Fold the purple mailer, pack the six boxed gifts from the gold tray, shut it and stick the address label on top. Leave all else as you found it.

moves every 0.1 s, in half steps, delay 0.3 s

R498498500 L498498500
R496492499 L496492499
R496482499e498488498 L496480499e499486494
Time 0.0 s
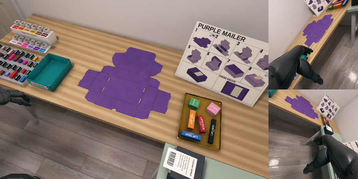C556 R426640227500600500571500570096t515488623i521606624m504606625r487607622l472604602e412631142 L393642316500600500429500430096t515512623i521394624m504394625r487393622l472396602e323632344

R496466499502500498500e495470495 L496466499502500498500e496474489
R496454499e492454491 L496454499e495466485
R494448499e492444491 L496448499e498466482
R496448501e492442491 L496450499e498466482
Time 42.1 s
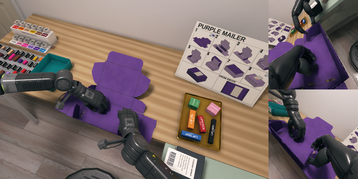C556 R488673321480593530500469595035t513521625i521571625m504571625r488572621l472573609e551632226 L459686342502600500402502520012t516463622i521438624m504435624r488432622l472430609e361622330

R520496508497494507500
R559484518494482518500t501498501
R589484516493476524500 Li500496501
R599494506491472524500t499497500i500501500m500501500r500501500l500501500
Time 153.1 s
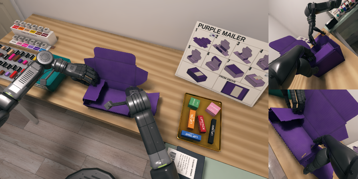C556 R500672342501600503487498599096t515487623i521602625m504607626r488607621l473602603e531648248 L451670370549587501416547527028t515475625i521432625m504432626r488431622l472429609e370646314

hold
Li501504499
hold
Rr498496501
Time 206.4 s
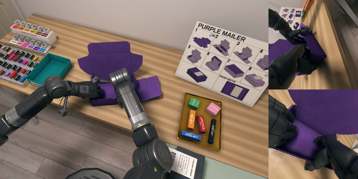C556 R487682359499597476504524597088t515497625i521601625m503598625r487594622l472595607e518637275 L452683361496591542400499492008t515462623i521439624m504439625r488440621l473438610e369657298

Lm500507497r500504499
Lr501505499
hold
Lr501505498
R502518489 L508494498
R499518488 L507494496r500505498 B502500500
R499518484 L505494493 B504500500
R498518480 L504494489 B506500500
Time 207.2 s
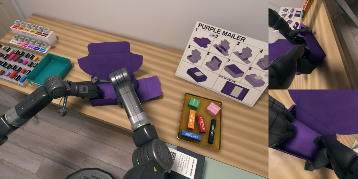C556 R487682359499597476504524597088t514497625i521601625m503598625r487594622l472595607e518637275 L451683361496591542400499492004t515459623i520441624m504441624r488441621l472439610e369657298

R497518478 L503494485 B508500500
R497518474 L501494484 B509500500
R494518473 L500494482 B510500500
R493518469 L499494478 B512500500
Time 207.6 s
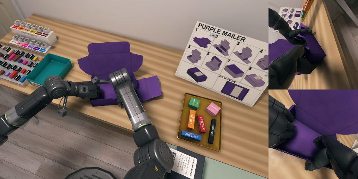C556 R487683359499597476504524597087t514498625i521601625m503598625r487594622l472595607e519638276 L451683360496591542400499492004t515459623i520441624m504441624r488441621l472439610e368658299

R493518465e509506486 L497494476e494510479 B514500500
R493518465 L497494474 B515500500
R492518463 L496494472r501506498 B515501501
R492518461 L496494472 B515501501
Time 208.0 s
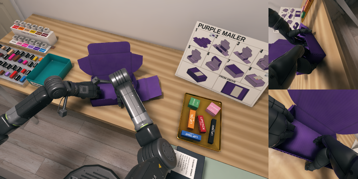C556 R487683359499597476504524597087t514498625i521601625m503598625r487594622l472595607e522640277 L452683360496591542400499492004t515459623i520441624m504441624r488441621l473439610e368659300

R490518461 L496494470 B516500500
R488518462 L493494469 B517500500
R490518461 L496494470 B516500500
R490518461 L496496470 B516500500
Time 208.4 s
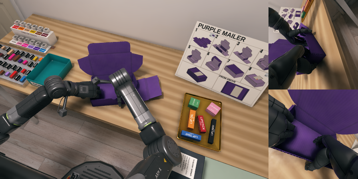C556 R487683359499597476504524597087t514498625i521601625m503598625r487594622l472595607e526642279 L452683361496591542400499492004t515459623i520440624m504441624r488441621l473439610e367660302

R490518461 L494494471 B516500500
R490518463 L496494472 B515500500
R491516465 L497496474 B514500500
R493516467 L497496476r500506497 B513500500
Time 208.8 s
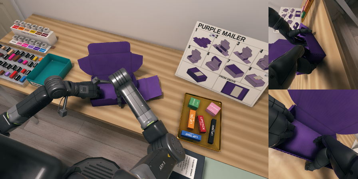C556 R487683359499597477504523597087t514498625i521600625m503598625r487594622l472595607e530644282 L452683361496590542400499492004t515459623i520441624m504441624r488441621l473439610e366661304

R494518471 L498494480 B511500500
R494518473 L500494482 B510500501
R495518475 L501494484 B509500501
R495516478 L501496487 B507500500
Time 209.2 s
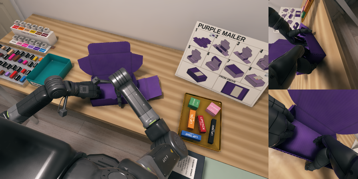C556 R487683359499597476504524597087t514498625i521600625m503598625r487594622l472595607e533646285 L452683361496591542400499492004t515459623i520441624m504441624r488442621l473439610e365661306

R496516482 L502494491 B505500500
R499518486 L503494493 B504500500
R499518488 Lt504474487m500507497
hold
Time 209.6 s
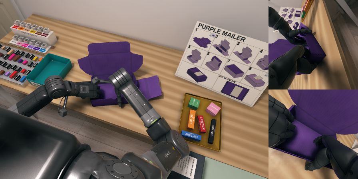C556 R487683359499597476504524597087t514498625i521600625m503598625r487594622l472595607e535647286 L452683361496591542400499492004t515459623i520441624m504441624r487442620l473439610e365662307

hold
R502494502500500500500t501504501 L500502500500500500500
R502488502t501501501i500498501m501499501r500502500l500502499 L498504500
R500484502t501493499i500504499m501506500r500508500l500506497 L496504499
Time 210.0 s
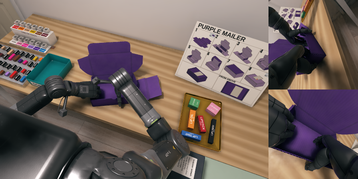C556 R487683359499597477504523597087t514498625i521600625m503598625r487594622l472595607e535647286 L452683361496591542400499492004t515459623i520441624m504441624r487441621l473439610e365662307

R500478498t501489498i500507499m500509500r500509500l500508496 L493506497t503476488i500513495
R500448498r500508500 Lm501508497
R500416498t500495499r500505500
R497400496
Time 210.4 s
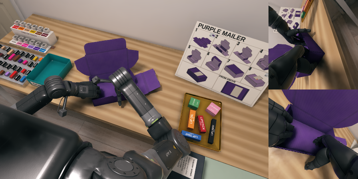C556 R488680359499597477504523597089t515496625i521600626m504600626r487599622l472599605e536647287 L451683361496590542400499492003t516458622i520438624m504441624r487443620l473439610e364661307

R497406496500498500500t500501501i500498501m500498500r500499500l500499501
R494434499504484499500i500498501 L495506503498506502500t502478489i500514495
R486466501506470499500i500496501l500498501 L492506510498514502500
R484482499508464498500t500503501m501500500r500497500l500498501 L489506517500522500500
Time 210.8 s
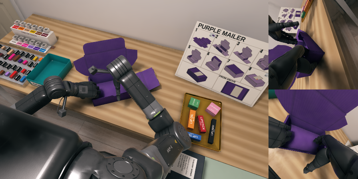C556 R487663359499597477504523597096t515489624i521604624m504605626r487606622l472603603e536643292 L451683360496590542400500492003t517457622i520438624m504441624r487443620l473439610e363661307

R482484500510464498500t500511502i500494501m500498500r500495500l500497502 L488506521500526500500
R484482501510464498500t500505500i500497500m500496500r500496500l500499500 L489506525498528500500
R484484503510464498500i500496500m500495500r500496500l500499501 L491506526498530500500t500478489i499516494
R484486503510464500500t499500499i500498499m500495500r500496500l500497501 L493506526500530502500
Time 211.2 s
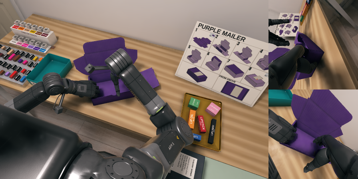C556 R485656358504598483483518597095t515492624i521600626m504603625r487602622l472601604e538639295 L450683363501590543400499504003t518457622i521438624m504441624r488445619l473439610e360659311

R484488503508464500500t500503500i500497500m500495500r500496500l500497502 L495506524500528502500t499479490
R483488506508464498500t500503500i500498500m500495500r500496500l500498501 L496506519498524500500
R480490510507462496500t500506501i500498501m500499500r500496500l500497501 L497506517498520500500
R474494520502462498500t500516501i500492501m500497500l500498501
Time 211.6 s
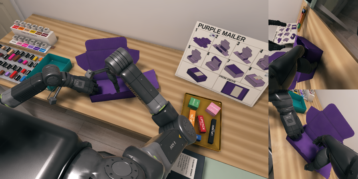C556 R481652359509599492458511590084t515498624i521595626m504597625r487597622l473597606e540637295 L449683368510590542403499525002t518457622i520437624m504442624r488446619l473439610e355653320

R469500529497464496500t500502500i500497500m500496500r500497500l500499500 Lt497479490i501517494
R465506536497464495500i500500499m500496500l500499501
R465510538496464493500t500495499i500501499m500497500r500498500l500497501
R465510540497464495500t500503500i500501500m500499500 L500506500
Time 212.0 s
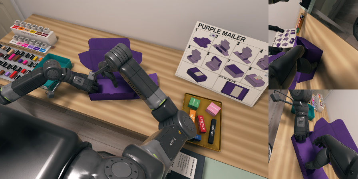C556 R476651363513599498434510575069t515508626i521590627m504594625r487592622l473594607e539634299 L448683370514591540407499536002t518457622i519437624m504442624r488446618l473439610e354650325

R465508538497464495500t500512500i500496501m500497500r500498500l500497501 Lm500507496r500500501
R465510538497462495500t500499500i501500500m500499500
R469516535497464495500t500505500i500496500m500497500 Lt496480490
R479530525497476496500t500494499i500500499m500499500
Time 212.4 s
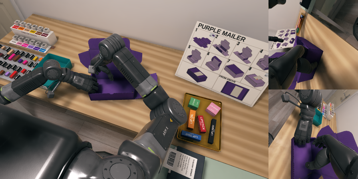C556 R469653371518598499417516554069t515506625i521590626m504590625r488590622l473592608e532630308 L448683370514591540407499536003t518457622i521437625m504442624r488446618l473439610e354650325

R490538512500490498500
R499528504500496500500m500501500 Lt495480490r500499501
Rt500498500
hold
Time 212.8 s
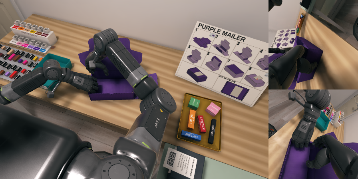C556 R463658378522598501408520535064t515509625i521588626m504588625r488589622l473590609e524626315 L448683370515591540407500536002t518457622i521437625m504442624r488446620l472439610e354650325

hold
Lt495480491i500518493r500499500
hold
R504498499
hold
Lt494480490r500501500
hold
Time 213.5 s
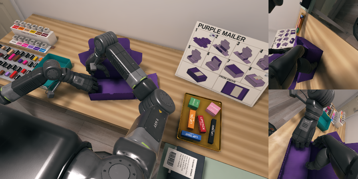C556 R463661378522598501408520534068t515505624i521588625m504588625r488589622l473590609e523627315 L448683370515591540407500535003t518457622i521437625m504442624r488444620l472439610e354650325

hold
R497502505500488500500
R493504508498474502500 Lt493481490r500499500
R492506510498468502500
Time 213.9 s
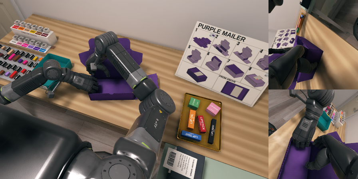C556 R463661378522598501408520534068t515505624i521588625m504589625r488589622l473590609e523627315 L448683370515591540406500535003t518457622i521437625m504442624r488445621l473439610e354650325

R492506510498468500500
R491506508496468501500
R491506508496468503500 Lt493481491r500501500
R495514505498480502500
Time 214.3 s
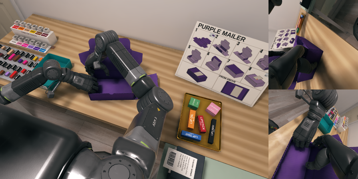C556 R461662380520598504404519519068t515505624i521588625m504589625r488589622l473590609e521626317 L448683370515591540406500535003t517457622i521437625m504442624r488444620l472439610e354650325

R498520502500492500500
R502514500
Lr500499500
hold
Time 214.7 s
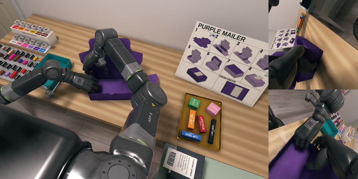C556 R459664382519598506402519498068t515505624i521588625m504589625r488589622l473590609e516624319 L448683371515591540406500535003t517457622i521437625m504442624r488445621l472439610e354650325

hold
R504506497500506500500
R505514497500512500500 Lr500501500
R505518497
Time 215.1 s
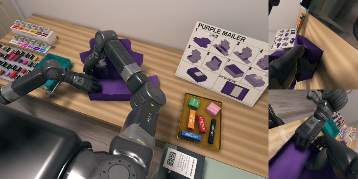C556 R459666382519598506402519498068t515505624i521588625m504589625r488589622l473590609e515624319 L448683371515591540406500535003t517457622i521437624m504442624r488444621l472439610e354650325

R506522499500504500500
R506524499
Lr500499500
Rm499505502
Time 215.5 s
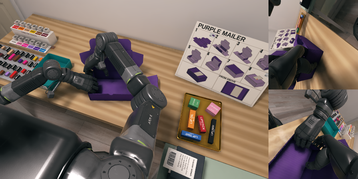C556 R459667381518598505402518503067t515505624i521588625m504587625r488589622l473590609e516626318 L448683370515591540406499535003t516458622i521437625m504442624r488445621l472439610e354650325

Rm499506502
Rm499507502
Ri500499501 Lr500501500
Rm499508503
R508524500498500492500m499509503
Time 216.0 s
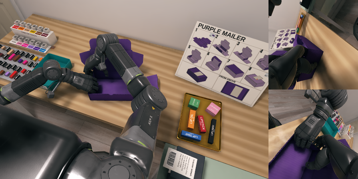C556 R459668381517598506401516503066t515505624i521589625m504585624r488589622l473590609e516627318 L448683370515591540406499535003t516458622i521437625m504442624r488444621l473439610e354650325

R508530500498500490500m499510503
R508536500 Li499518493r500499500
R510542500496502489500m499512503
Ri501499500
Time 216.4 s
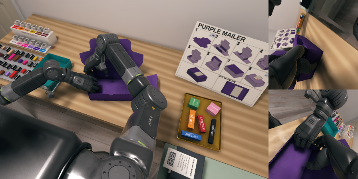C556 R459668381517598506401516503066t515505624i521589626m504584624r488589622l473590609e516626318 L448683370514591540406499535003t516458622i521437625m504442624r488445621l472439610e354650325

R512542499m499515503
Lt495480491i500519492r500502500
Rm498517502
Rm498518502
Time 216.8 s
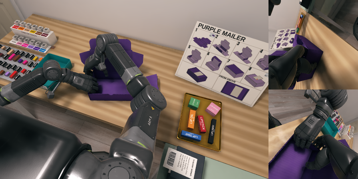C556 R459668381517598506401516503065t515505624i521588626m505583624r488589622l473590609e516626318 L448683370514590540406499535003t516457622i520437624m504442624r488444621l473439610e354650325

Rm497519502 Lm501508496r500498500
Rm497520502
Ri500499500m497521502 Lt495483492i501516494m501507497
Rm497521502 Lt496490496i501512496m500505498r500501500
Rm497521502 Lt496494497i501508497m500503498r500501500
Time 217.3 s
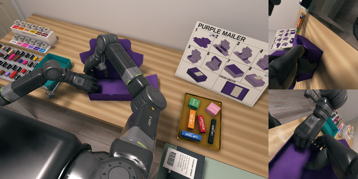C556 R459668381516598506401516503066t515505624i521588625m505584624r488589622l473590609e516626318 L448683370514591540406499535003t516458622i520437624m504442624r488445621l473439610e354650325

Rm497522502 Lt496496498i500506498m500502498r500500501
Lt497498499i500504499m500501499r500498501
Ri500496501 Lt497499500i500503499
Ri500494501 Lt498499500i500502500m500500501
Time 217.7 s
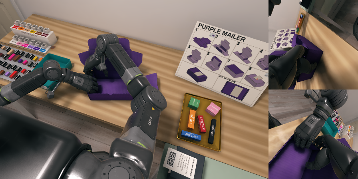C556 R459668381516598506401516503068t515505624i521590625m504586624r488589622l473590609e516627318 L448683370514591540406499535004t516458623i521437625m504442624r488444621l472439610e354650325

Rm496520501 Lt498500500m500499501
Ri500492501
Ri501491501 Lt499500500i500502499
Ri501490501 Lt500499500r500501500l500501500
